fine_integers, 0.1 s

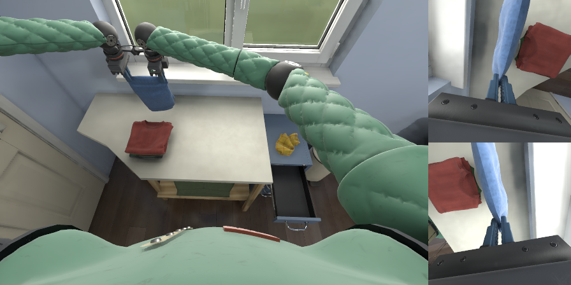R 835 240 1073, 14 -1 -99, 99 -3 14, 8. L 841 397 1074, 14 0 -99, -99 4 -14, 7. Base. Head 0 57. Camera 137 8 1638, 53 -1 -85, 0 -100 1
83464,24000,107338,21843,21083,1435,813,84132,39663,107412,-21080,21939,-1477,663,0,0,0,-17,10006

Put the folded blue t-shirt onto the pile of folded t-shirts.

83297,26169,107343,21842,21087,1489,528,83970,41938,107395,-21083,21931,-1441,417,0,-6,-2,0,10002
